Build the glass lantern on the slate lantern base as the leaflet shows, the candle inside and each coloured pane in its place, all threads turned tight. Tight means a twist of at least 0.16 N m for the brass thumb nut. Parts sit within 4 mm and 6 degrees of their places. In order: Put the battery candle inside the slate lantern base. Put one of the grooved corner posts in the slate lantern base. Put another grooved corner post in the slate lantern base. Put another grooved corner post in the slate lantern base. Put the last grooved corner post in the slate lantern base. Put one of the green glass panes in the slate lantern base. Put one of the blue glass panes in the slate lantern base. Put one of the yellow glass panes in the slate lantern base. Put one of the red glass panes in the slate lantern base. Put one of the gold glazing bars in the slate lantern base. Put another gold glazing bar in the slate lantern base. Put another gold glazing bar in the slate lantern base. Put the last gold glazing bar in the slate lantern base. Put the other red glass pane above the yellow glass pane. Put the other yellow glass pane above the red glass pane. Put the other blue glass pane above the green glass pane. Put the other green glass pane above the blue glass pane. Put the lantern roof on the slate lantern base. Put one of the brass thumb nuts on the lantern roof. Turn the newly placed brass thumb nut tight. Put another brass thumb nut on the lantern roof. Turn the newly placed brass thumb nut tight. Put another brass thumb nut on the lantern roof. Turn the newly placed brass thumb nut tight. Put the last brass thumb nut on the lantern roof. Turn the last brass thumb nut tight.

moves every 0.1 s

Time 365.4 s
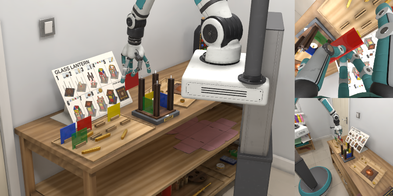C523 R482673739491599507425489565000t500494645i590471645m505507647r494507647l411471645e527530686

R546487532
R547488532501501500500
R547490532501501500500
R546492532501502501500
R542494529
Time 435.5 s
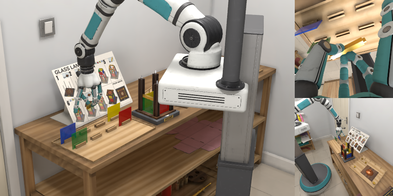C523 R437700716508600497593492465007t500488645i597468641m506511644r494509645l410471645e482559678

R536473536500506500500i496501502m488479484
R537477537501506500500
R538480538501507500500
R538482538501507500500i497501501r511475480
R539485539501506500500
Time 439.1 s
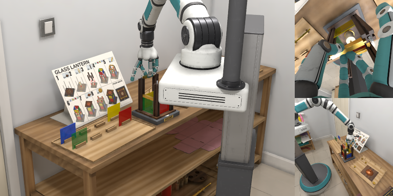C523 R499692783504600498579496439007t500488645i590471645m506510644r493509645l411471645e520566707

Rt499529477
R501499499t499529477m494481488
Rt499529477r508472479
Rt498529477
R501505499t498529477m495481488
R500513499499500499500t498529477
R500523499498500498500t498529477
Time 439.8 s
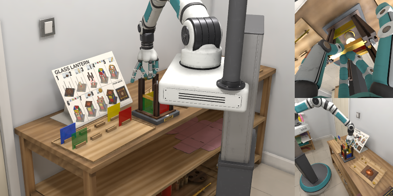C523 R499694783504600498579496439007t500488645i590471645m506510644r493509645l411471645e520568708

R500530499498500497500t498529477
R500531499498500497500t498529477
R500527499498500497500t498529477
R501520499t498529477m496481489
R501513498t499525481m495484490r508475482
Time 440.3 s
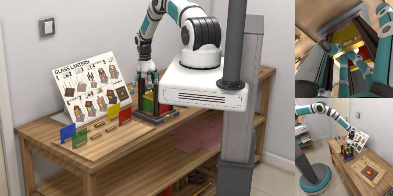C523 R499710783510599494579489440007t500488645i590471645m506510644r493509645l411471645e517583711

R501509499500500500500t499511493m498493497r504490494
R501508499t500499500m499500500r499500500
Rm500501500
Rr499500500
R501500498t500500499m501500499r500500499
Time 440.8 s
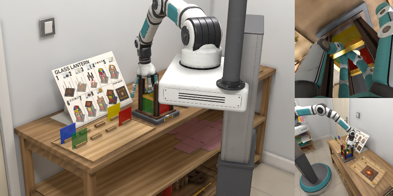C523 R499714783510599494579488440011t500485646i590471645m507512645r492510646l411471645e517587712

Rt500499499m502501499r499501499
hold
Rm502501500
R501498499m501501500
R501492499
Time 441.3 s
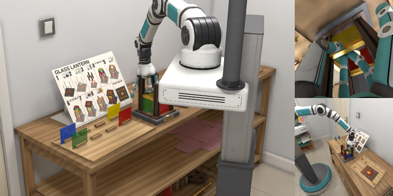C523 R499714783510599493579488439014t500484645i590471645m508513644r491511645l411471645e517587712

R501483499m499500500
R500470499m499499500
R500459499
R500453498t500499501i510497494m501500501r499502501l489497494
R498451496t500497502i523493484m503502502r499502502l477492484
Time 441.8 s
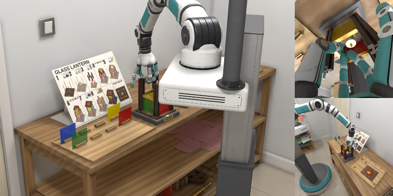C523 R499700783510599494579489440014t500484645i590471645m508513644r491511645l410471645e518573709

R492455488t500498501i521493486r499501501
R484460478t500506497i511497492m498496498r503496497l490496492
R476470468500501501500t500499500i505498496m501501500r500501500l495498495
R471479461t500505498i499500500m498497498r503497498l499500500
R468490457t500508496i495502504m495494496r505494496l505502504
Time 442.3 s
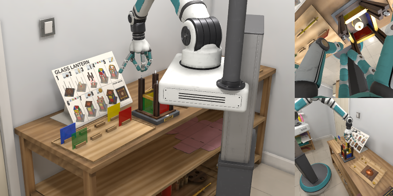C523 R489679770509599495578490439014t500485645i612464630m509513645r492512645l389464631e515554699

R468500457500500501500t500515491i494502505m492489492r508488492
R470513459t500511493i494502505m494491494r506491494l506502505
R473525463t500490506i505498496m503506505r496508505l494498495
R478536471499501501500i507498494
R485545480
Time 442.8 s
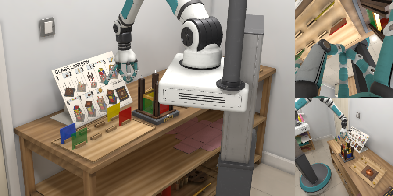C523 R473689749508600494578490438011t500487645i610464632m508511645r492510645l389464631e505552693

R493550489
R499551496m501501500
R501546499501500501500
R501537499
R501526499
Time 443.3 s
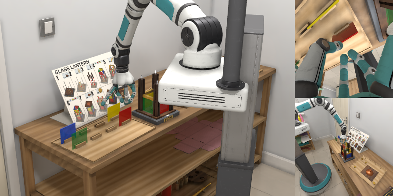C523 R471712747507600494578491438018t500483647i613464629m510513646r490514647l387463629e499570699

R501517499
R501509499
hold
hold
hold
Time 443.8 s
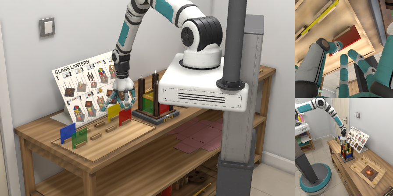C523 R471719747507600495578491438018t500483647i613464629m510513646r490514647l387463629e499574700

R501504499
R501509499
R500513499
R500513499t500502500m499499500r501498500
R501512499t500505500m497496500r503495500
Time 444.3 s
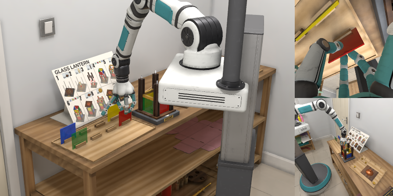C523 R471725747507600495578491438016t500484647i613464629m510513647r491513647l387463629e498578701

R501508499
R501504499t500505500m497496500r503495500
Rt500505500m497496500r504495500
Rt500505500m497496500r504495500
Rt500505500m496495500r505494501
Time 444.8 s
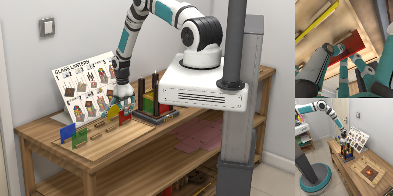C523 R471727747507600495578491438005t500491647i613464629m507509648r494508648l387463629e498581702

Rt500502499m496495501r503497498
Rt500513491i497501503m491489491r510487489l502501502
Rt500525480i495502505m485481480r516478478l505502504
Rt500532472i494502505m481475472r520474472l506502505
R501497499t500531474i494502505m481476475r519474474l506502505
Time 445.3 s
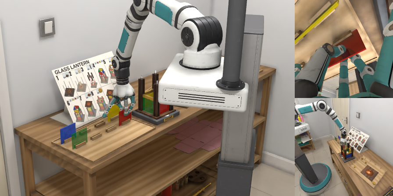C523 R471727747507600495578491438000t500493645i609465633m506507647r495507647l392465633e498581702

R501489499t500529475i494502505l506502505
R500478499i494502505m482476476l506502505
R500464499i494502504l506502504
R500453499i494502504l506502504
R501446499i494502504l507502504
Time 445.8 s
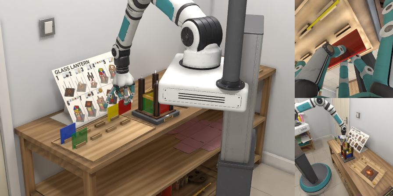C523 R471713747507600495578492438000t500494645i600468640m506507647r495507647l400468639e500569699

R501442500i493502504l507502504
R504441503
R507442507m482476477l505502503
R513446515499501499500i497501501l504501502
R519451522499502499500
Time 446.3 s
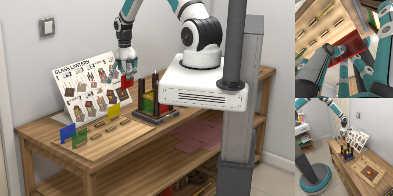C523 R475680752507600495577491437000t500494645i592470644m506507647r495507647l409470644e507549692

R525460531499502499500i497501501l502501501
R530469537499502499500
R534480542498503498500
R535488543
R533496540499502499500
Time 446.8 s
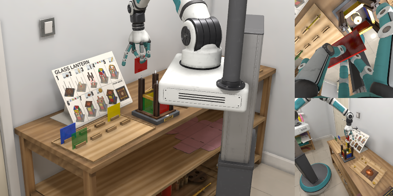C523 R490669771509599492575488435000t500494645i590471645m506507647r495507647l410471645e517550698

R529501535500502499500
R521505525500502499500
R513506515
R506509507
R503510501
